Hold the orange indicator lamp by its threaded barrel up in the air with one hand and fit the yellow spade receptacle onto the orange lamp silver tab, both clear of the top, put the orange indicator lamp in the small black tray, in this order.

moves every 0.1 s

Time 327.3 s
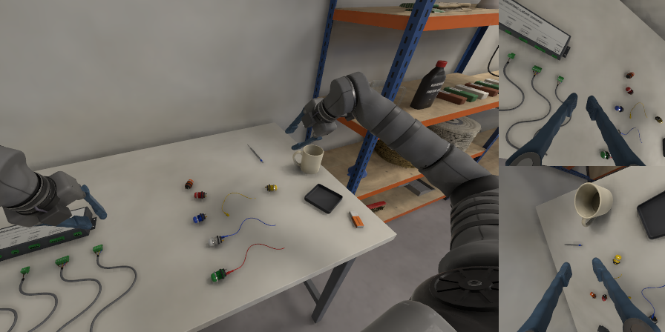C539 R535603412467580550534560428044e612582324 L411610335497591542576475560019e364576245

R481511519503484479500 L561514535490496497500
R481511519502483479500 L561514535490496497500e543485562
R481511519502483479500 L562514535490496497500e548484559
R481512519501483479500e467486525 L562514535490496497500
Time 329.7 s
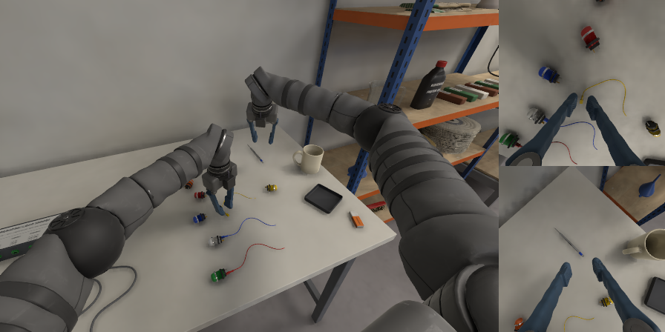C539 R513617434507593537598500481044e567559350 L480645370501600502566498575019e441574294

L501514501
L500511500500502500500
L500509500
L500507500
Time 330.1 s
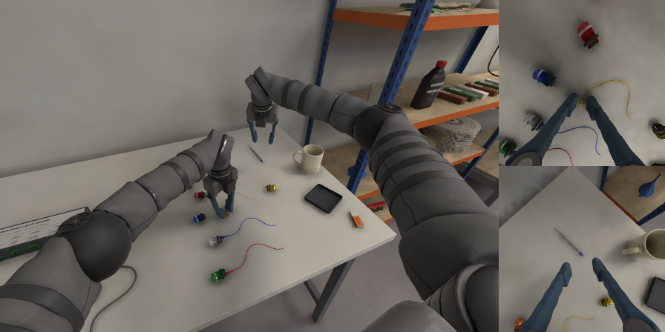C539 R513617434507593536598500481044e567559350 L480649370501600502567498574019e443576294

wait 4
L500501500
L500503500
hold
hold
hold
L501502500
L502501499500501500500
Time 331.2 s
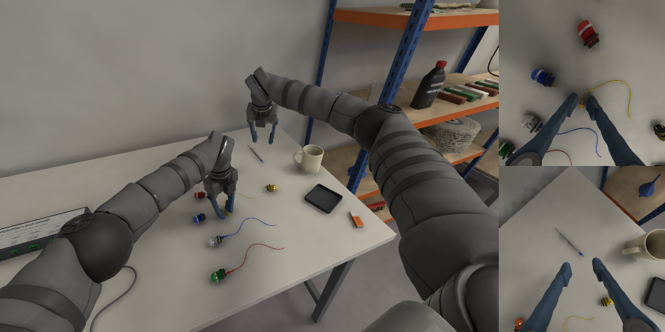C539 R513617434507593537598500481044e567559350 L480650371501600502567498574019e444576294

L502502499
L502504499
hold
L502504499500500499480
hold
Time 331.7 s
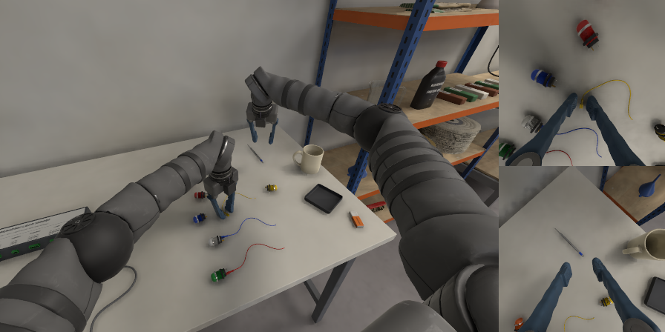C539 R513617434507593537598500481044e567559350 L480650371500600502568498573019e444576294

hold
hold
hold
hold
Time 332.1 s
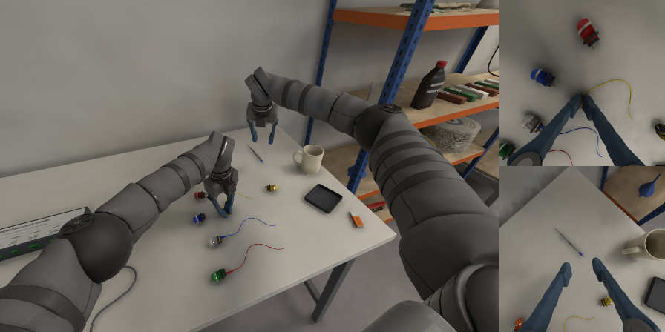C539 R513617434507593537598500481044e567559350 L480650370501600502568498573004e443577294

hold
hold
L501481500
L501460500
L500440500
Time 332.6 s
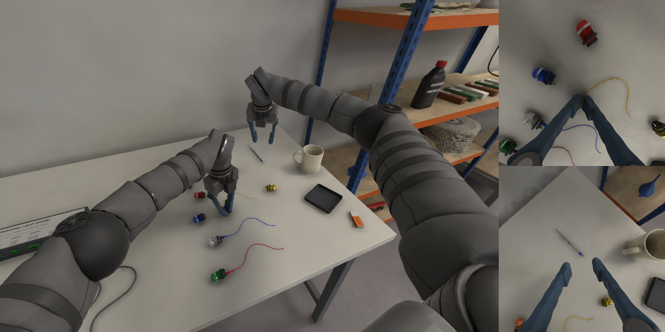C539 R513617434507593536598500481044e567559350 L480646370501600502568497573003e442575294

R497500498 L497433499500500500500
R479500491 L491432497501500500500
R458500483 L484433494504501500500
R440500476 L472438489508501500500
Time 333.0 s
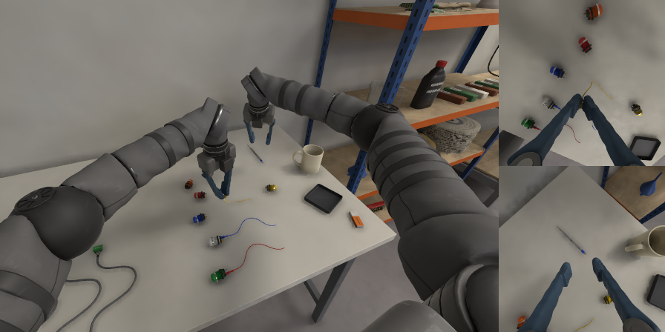C539 R509614433507593536598500480044e564556351 L479622371501600504569496573003e434560296

R431500473 L461443484511502499500e427480486
R430500472 L451449481513502499500
R429500471 L444454478515502499500
R430500471 L441458477516502499500
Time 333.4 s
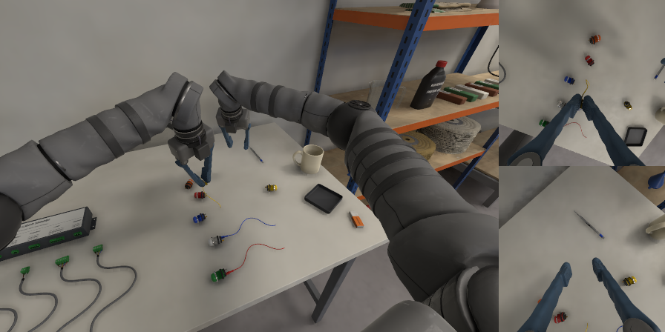C539 R487617423507593537598500481044e550558352 L465608365502598518570486570003e411557290

R429501471 L440460476516502499500
R430503471 L439461476516502499500
R430507471 L439460477517502500500
R433515472 L439460477517502500500e440501449
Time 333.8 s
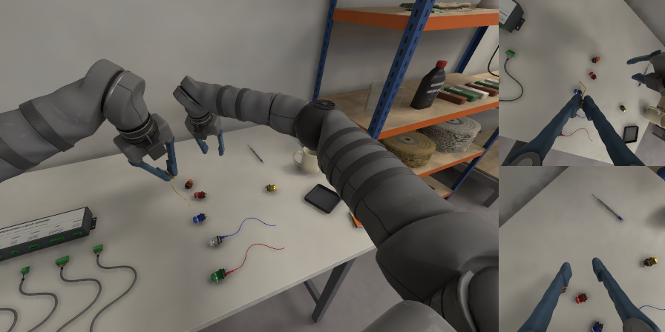C539 R465618414507593536598500481044e533557350 L446595357503593536571472565003e387556276

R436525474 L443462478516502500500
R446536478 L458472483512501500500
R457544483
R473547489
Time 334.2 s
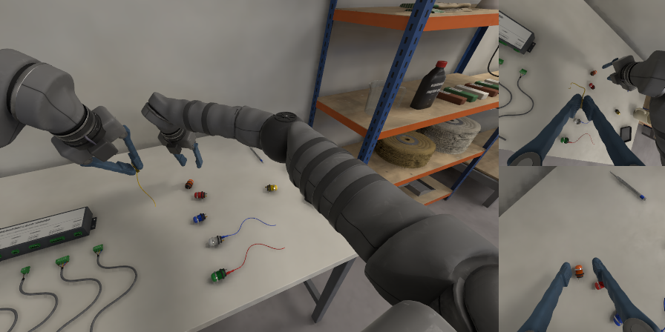C539 R447627407507593536598500481044e516562345 L432585352504587549572463559003e374556263

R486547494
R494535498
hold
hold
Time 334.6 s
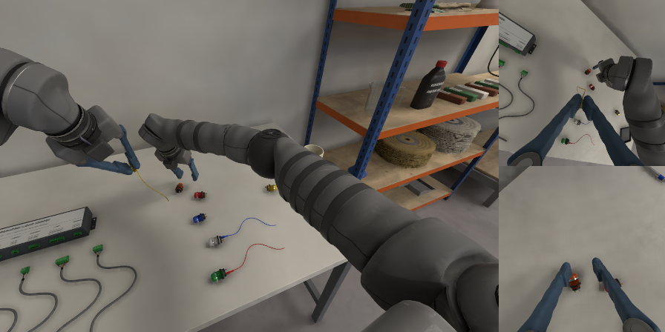C539 R443639406507593536598500481044e511569342 L431585351504587550572463559003e373556262

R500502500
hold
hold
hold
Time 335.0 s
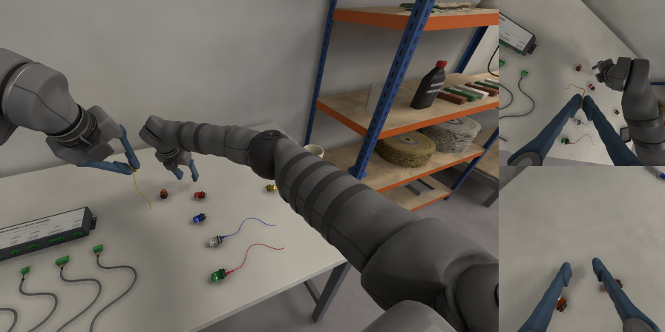C539 R443640406507593537598500481044e511570342 L431585351504587550572463559003e373556262

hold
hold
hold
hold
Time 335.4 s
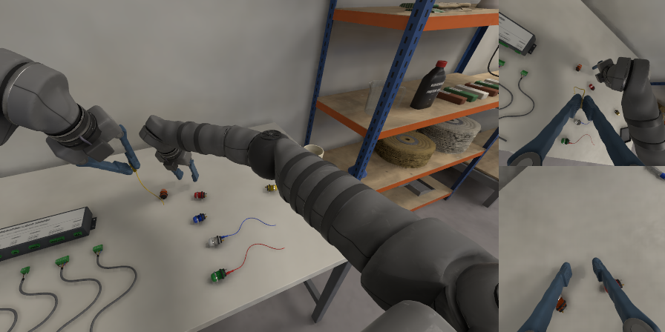C539 R443640406507593537598500481044e511570342 L431585351504587550572463559003e373556262

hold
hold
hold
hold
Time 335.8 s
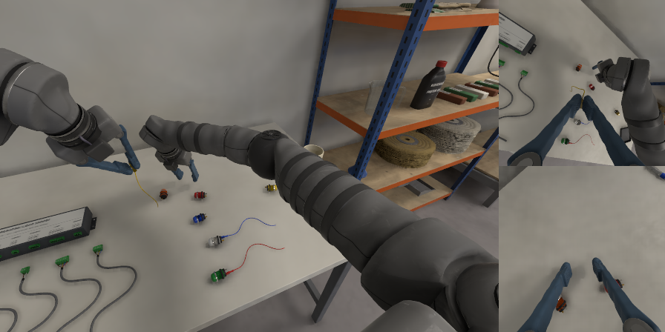C539 R443640406507593537598500481044e511570342 L431585351504587550572463559003e373556262

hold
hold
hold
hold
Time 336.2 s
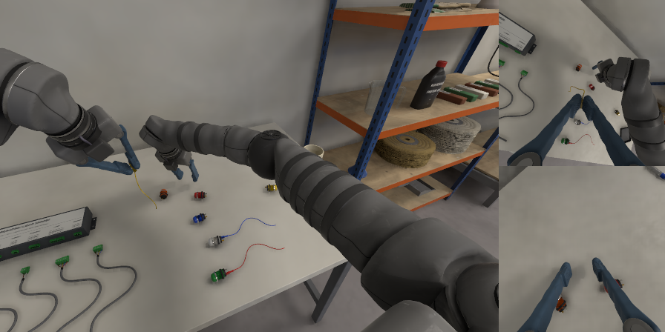C539 R443640406507593537598500481044e511570342 L431585351504587550572463559003e373556262

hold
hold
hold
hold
